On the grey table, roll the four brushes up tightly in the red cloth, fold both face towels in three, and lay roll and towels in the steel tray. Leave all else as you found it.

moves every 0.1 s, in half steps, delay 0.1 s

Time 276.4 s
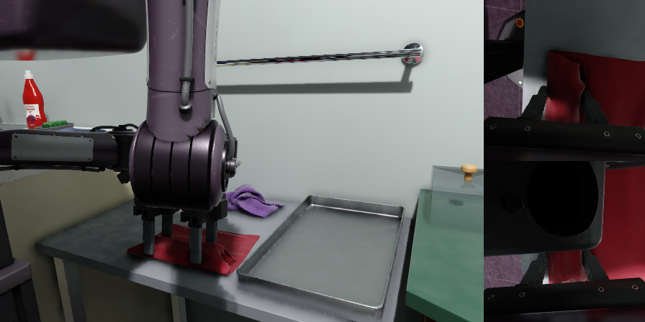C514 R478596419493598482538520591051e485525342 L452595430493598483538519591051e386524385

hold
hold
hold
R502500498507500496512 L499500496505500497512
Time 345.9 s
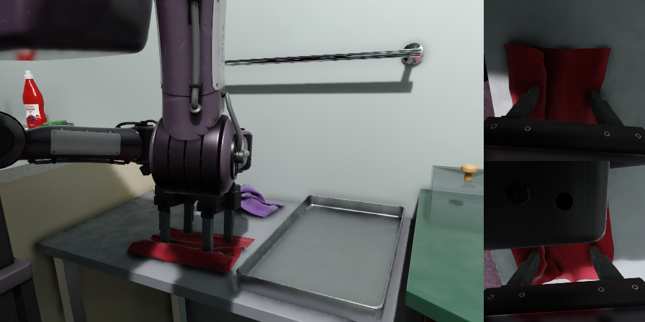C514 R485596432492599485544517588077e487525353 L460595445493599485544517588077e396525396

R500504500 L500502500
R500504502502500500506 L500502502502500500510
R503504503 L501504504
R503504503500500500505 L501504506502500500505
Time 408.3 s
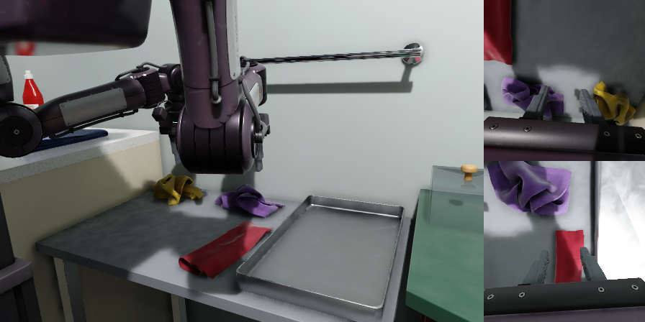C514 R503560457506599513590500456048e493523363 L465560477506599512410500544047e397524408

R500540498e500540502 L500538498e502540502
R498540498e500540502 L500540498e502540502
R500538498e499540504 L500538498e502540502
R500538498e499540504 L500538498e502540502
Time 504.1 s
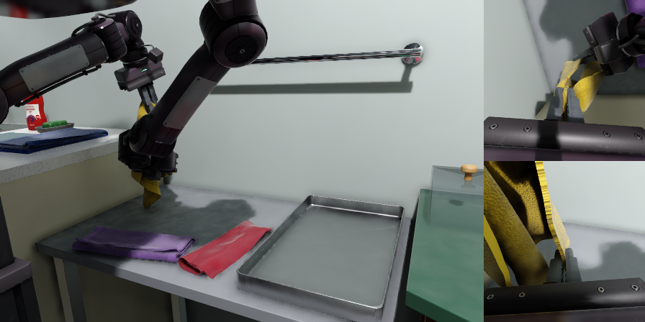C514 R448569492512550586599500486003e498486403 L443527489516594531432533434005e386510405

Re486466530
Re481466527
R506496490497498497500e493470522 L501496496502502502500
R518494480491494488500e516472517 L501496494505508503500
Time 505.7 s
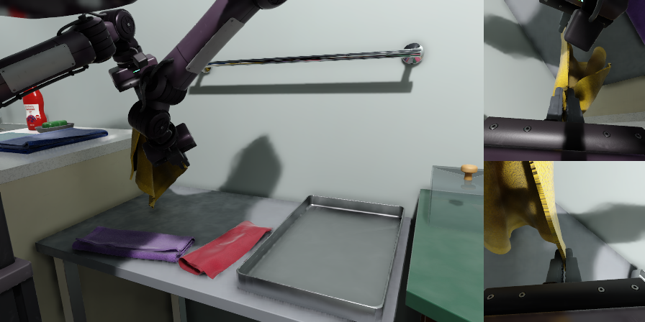C514 R462560477516565575590459515003e514462414 L442525485518591537415533460005e381510398

R525470474487486478500 L500494490505514505500
R525470474487486480500 L500496490507514505500
R525468472487488478500 L499496488507514505500
R523466473489488478500e513494495 L499496488507516505500
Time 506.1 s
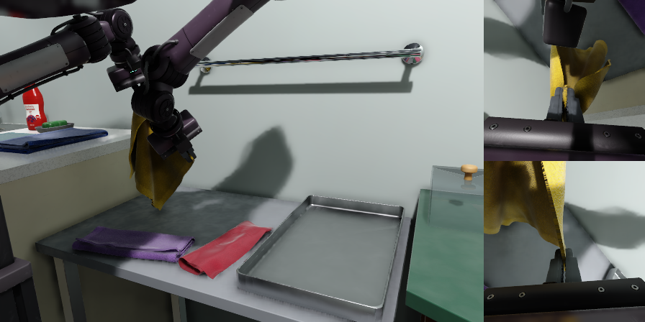C514 R468554471520569570580448529003e521459413 L442525483519590539410531471005e378509397

R519466475489488478500e508496498 L500496490507514505500
R518466478487488478500e505500497 L498496490505514505500
R514466481487488478500 L498496490505514505500
R512464481487488478500 L500496490507514505500
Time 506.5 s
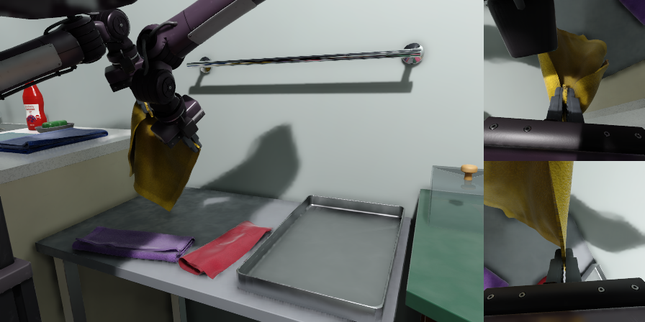C514 R473546465525572565566438543003e524459412 L442524481520589541406529484005e376509394

R510464481487488478500e488494509 L499496488508514507500
R508462482487488480500e476468522 L497496488508516507500
R507460484489488480500e461428537 L498496490507516505500
R509460486487488478500e445400541 L500496490507514505500
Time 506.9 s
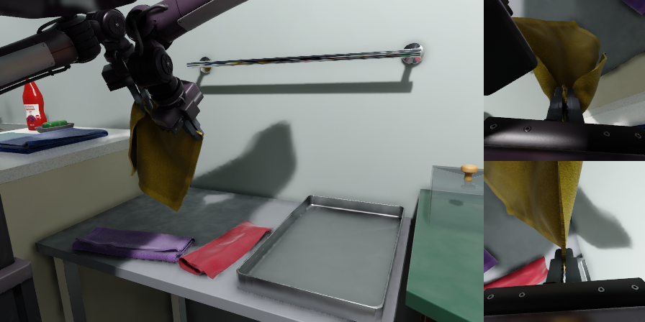C514 R475538462530574560551434555003e521456414 L441524479521587544403525496005e372508393

R509458486487488478500e443398531 L499496488508514507500
R509458486487488478500e451412521 L497496488508514507500
R507456486487488478500e452424513 L499496488507514505500
R507456486487488478500e458430505 L501496487508514507500
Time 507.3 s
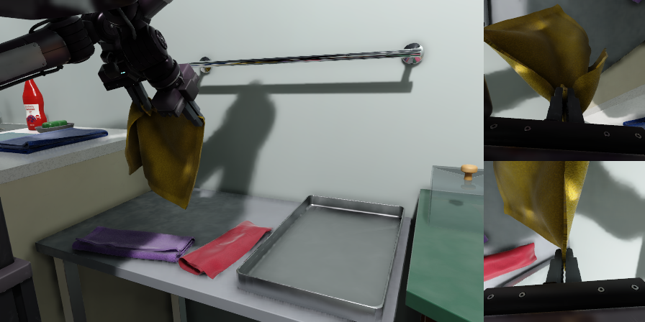C514 R476531459536574557537433564003e510436421 L441523478522586546403522506005e369507392

R506466489490492484500e467448501 L502496491505512505500
Re484476500
R502496498
L502498498
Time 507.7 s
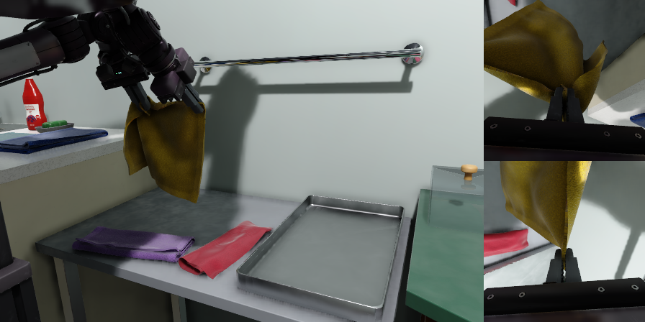C514 R477523457542573554523434571003e503425421 L441523476523585547403518516005e367507390

R500498498500498500500
hold
hold
hold
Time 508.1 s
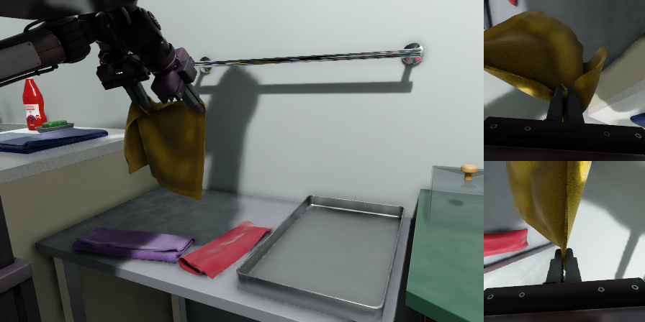C514 R477523458541573554523434572003e503424421 L441523476523585547403518515005e367507390

hold
hold
hold
hold
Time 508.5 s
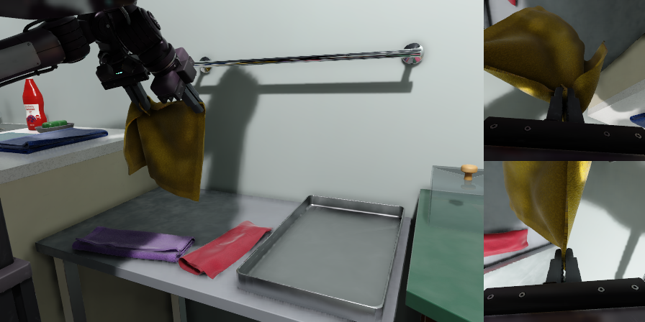C514 R477523458541573554523434572003e503425421 L441523476523585547403518515005e367507390

hold
hold
hold
hold
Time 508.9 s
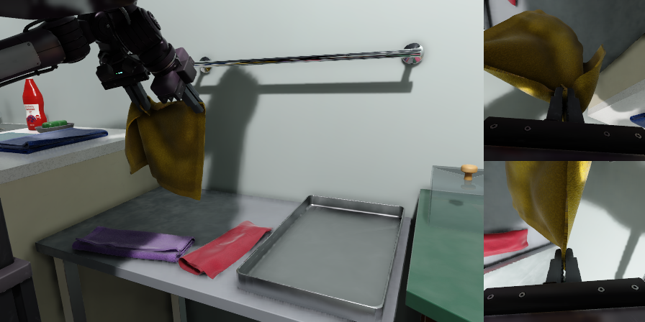C514 R477523458541573554523434572003e503425421 L441523476523585547403518515005e367507390

hold
hold
hold
hold
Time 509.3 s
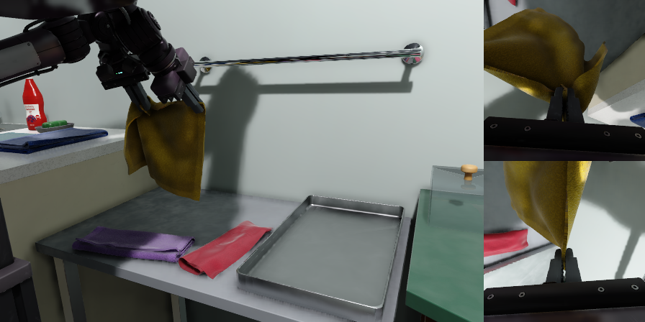C514 R477523458541573554523434572003e503425421 L441523476523585547403518515005e367507390

hold
hold
hold
hold
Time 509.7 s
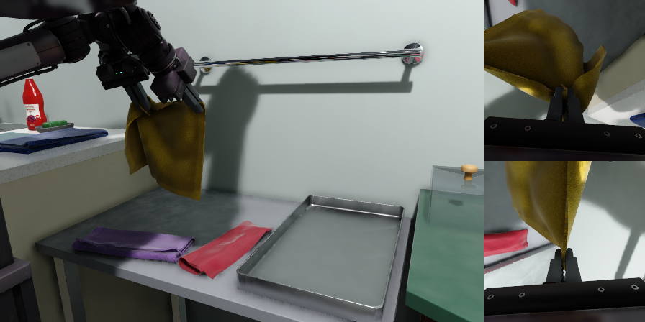C514 R477523458541573554523434572003e503425421 L441523476523585547403518515005e367507390

hold
R498512490497500505500e500498500 L496514491498500502500
R495524485495502507500e500498500 L493528485495500503500
R495528487496502509500 L493534485493502504500
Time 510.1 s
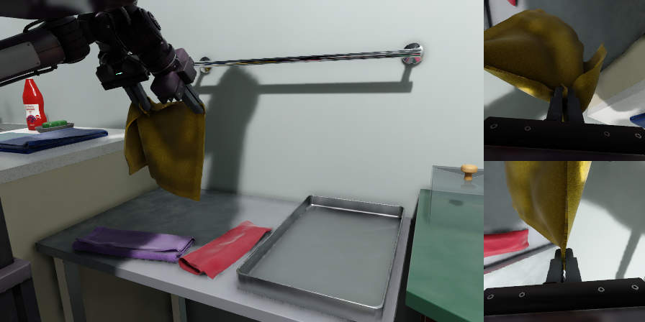C514 R477524457540574554524435572003e503424421 L440524476523585547403518515005e366506390

R498528490494500510500 L494534489491502506500
R501528494494500510500 L497532495491500506500
R502528498494502510500 L500532498493500504500
R502526502494502510500 L500532502491502506500
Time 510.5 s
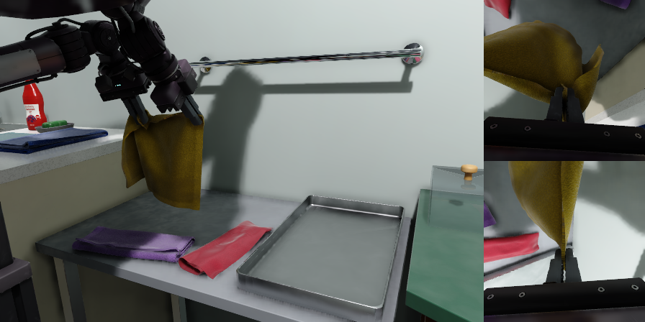C514 R476530455536579550528440574003e505427421 L439532474520589541402515515005e369507387

R505524505492500510500 L502530508488502509500
R509524512490500510500 L507528515488502509500
R513524520490500512500 L511528520488504509500
R513524522492500510500 L511528524488504509500
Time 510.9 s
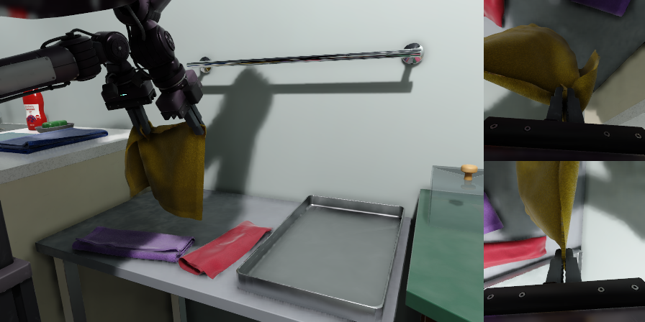C514 R477536457531583546533445577003e511429420 L439538475517593534402512515005e376509388

R513524524492500510500 L513526524487502507500
R513524524493502508500 L511526522489502506500
R513524522493500506500 L511524522491502506500
R511526522495500503500 L512524526491502506500
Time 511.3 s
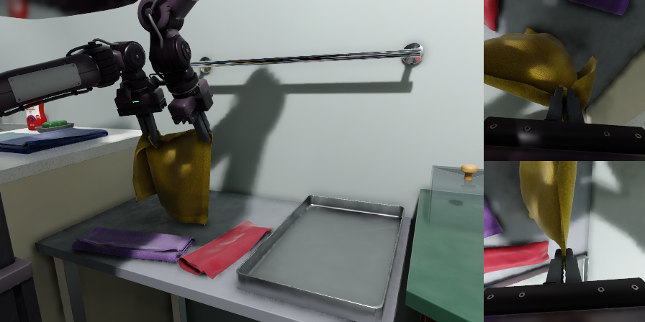C514 R480541463525588540537453580003e516432419 L442545481512596524402508516005e386510395

R514524526495500503500 L512524526491502506500
R514526526495500503500 L514526526491502506500
R516526527495500503500 L514526528491502506500
R514528526495500503500e505536497 L514526528491502506500
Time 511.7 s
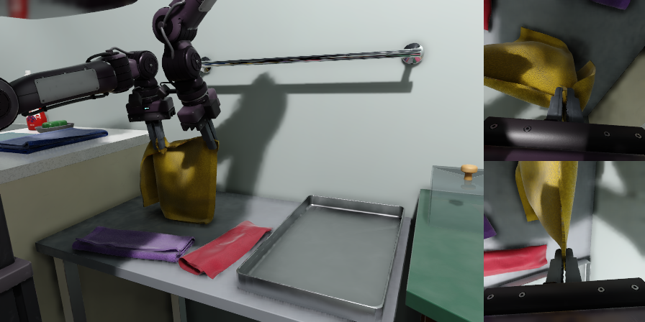C514 R483548469523591535538459583003e517435419 L445551488508598516402505517005e392510403

R514530526495500503500e509548494 L514528526491502504500
R515532523497502503500e499542496 L514530526491502504500
R513532524497500503500 L513530524493502506500
R511534524e489538498 L513532524493502506500
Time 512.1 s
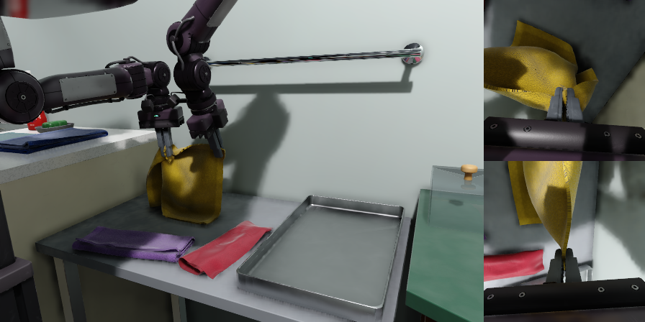C514 R486555476521593531540463584003e517444418 L448558494504600508402503518005e399508412

R513536524498500500500e489546496 L511536524493502504500
R513538524498502500500e479544498 L514536526493502504500
R511536522498500502500e477540499 L513534524495502503500
R509522512e485528499 L507520513497500503500
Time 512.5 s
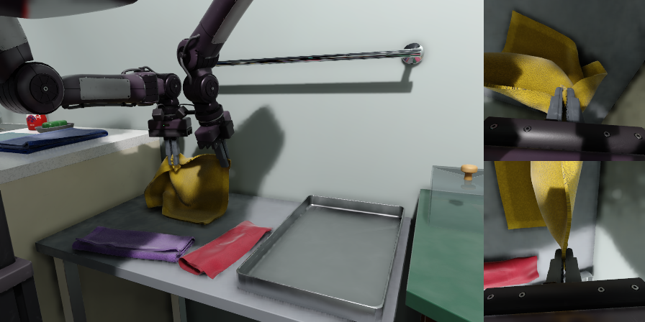C514 R489564482520593529540465585003e514452418 L451566500501600502402500520005e404506421

Re496512499
hold
hold
hold
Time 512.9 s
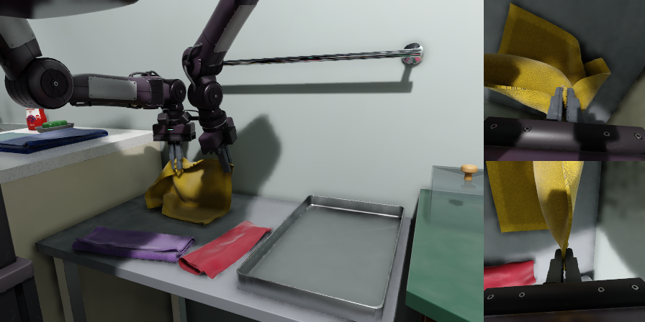C514 R490567483520594529540466585003e513455417 L452569502500600500402500520005e405504424

hold
R500500500
hold
hold
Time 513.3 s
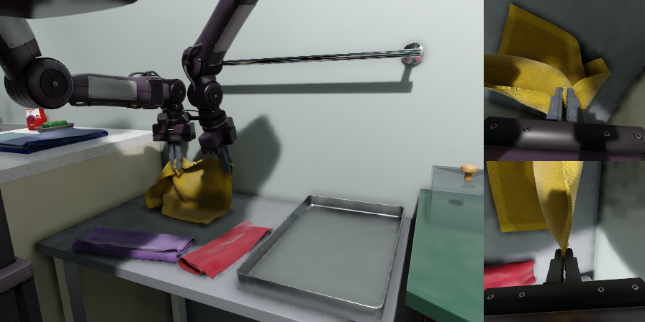C514 R490567484520594529540465585003e513455417 L452569502500600500402500520005e405504424

hold
hold
hold
R502502502498502500500 L506510507503502497500
R505508505496502501500e485520499 L512520516505502497500
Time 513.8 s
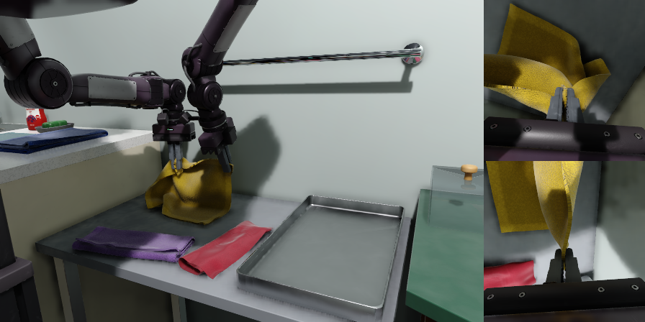C514 R490567484520594529540465585003e513455417 L452569502500600500402500520005e405504424

R504510507e487526497 L514524519505500497500
R506512507497500503500e487524497 L513524520507500496500
R506510507 L512524516507500496500
R503510505498500500500 L511524514507500496500
